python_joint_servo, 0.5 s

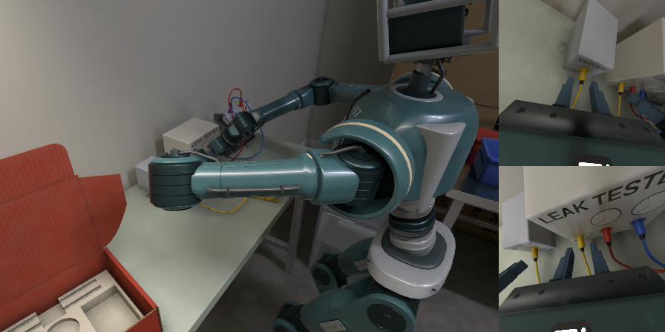R joints 81 10 -99 78 -131 54 78, 602 47 82, 59 23 -77, 16 -97 -17, 31. L joints 94 49 -119 104 -142 37 103, 577 203 79, 67 -19 -72, 12 -93 35, 31. Torso joints 364. Base. Camera -79 718 671, 50 -67 -54, -79 -61 3
right.servo_j([1.422, 0.183, -1.736, 1.358, -2.290, 0.947, 1.360])
right.gripper.move(0.031)
left.servo_j([1.633, 0.850, -2.082, 1.810, -2.483, 0.648, 1.798])
left.gripper.move(0.031)
torso.move(0.364)
base.move(0.000, 0.000, 0.000)

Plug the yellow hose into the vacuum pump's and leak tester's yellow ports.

right.servo_j([1.538, 0.384, -1.734, 1.725, -2.267, 1.073, 1.464])
left.servo_j([1.774, 1.108, -2.102, 2.102, -2.417, 0.742, 1.689])
torso.move(0.362)
